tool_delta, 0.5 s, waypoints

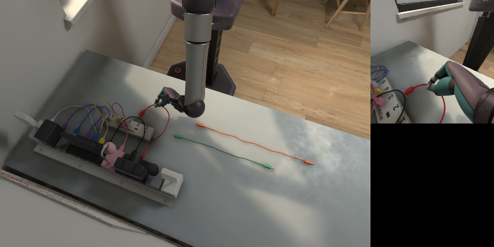R -135 957 545, -66 75 -6, -9 0 100, 0, tips 15 40 125, 16 53 126, 6 45 62, -10 42 56, -22 42 51. Base. Camera 1797, -1 90 43, 100 1 0

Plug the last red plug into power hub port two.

R457512515476500527501t502521492i504479492m500500500r500501499l500500500 B500500500
